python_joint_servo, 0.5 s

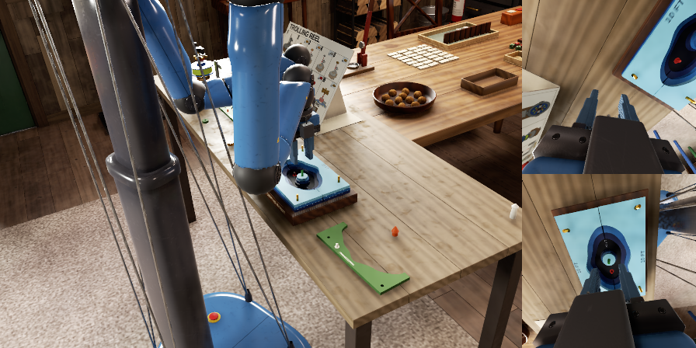R joints -24 -20 131 0 -110 134, 282 -126 120, 0 0 -100, -94 35 0, 36. L joints -31 9 98 0 -107 -58, 430 2 103, 0 0 -100, -100 -1 0, 39. Torso joints 777. Base. Camera -600 -900 830, 57 61 -54, 69 -72 -8
right.servo_j([-0.413, -0.352, 2.279, 0.003, -1.923, 2.340])
right.gripper.move(0.036)
left.servo_j([-0.546, 0.164, 1.705, 0.005, -1.869, -1.011])
left.gripper.move(0.039)
torso.move(0.777)
base.move(0.000, 0.000, 0.000)

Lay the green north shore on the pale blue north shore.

right.servo_j([-0.419, -0.346, 2.295, 0.002, -1.948, 2.346])
left.servo_j([-0.545, 0.160, 1.710, 0.006, -1.870, -1.012])
base.move(-0.002, 0.003, -0.005)
